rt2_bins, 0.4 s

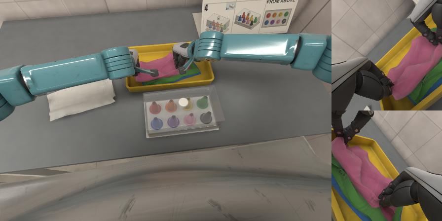R 533 -125 31, 5 2 -100, 94 35 5, 0, tips 13 41 126, 22 49 125, 3 50 127. L 508 45 53, 6 0 -100, -100 4 -6, 0, tips 13 -43 124, 21 -49 125, 4 -44 124. Base. Head -9 66. Camera 118 -9 546, 40 -6 -91, -15 -99 0

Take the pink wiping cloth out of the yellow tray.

0 127 127 136 128 128 121 255 128 128 128 128 128 128 128 128 128 128 128 128 128 128 128 254 128 128 128 128 128 128 128 128 128 128 128 128 128 128
